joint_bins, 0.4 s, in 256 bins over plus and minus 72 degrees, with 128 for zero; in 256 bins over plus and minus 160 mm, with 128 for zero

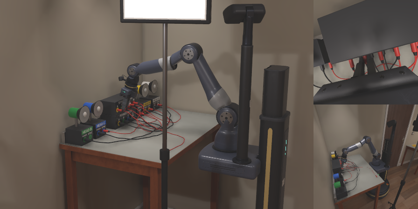R joints -4 39 65 -1 58 3, 655 36 916, 31 1 -95, 1 -100 0, 10. Torso joints 382. Base. Camera -655 2156 1563, 45 -86 -25, -89 -46 0

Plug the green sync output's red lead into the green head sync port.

128 128 128 128 128 128 59 128 128 128 128
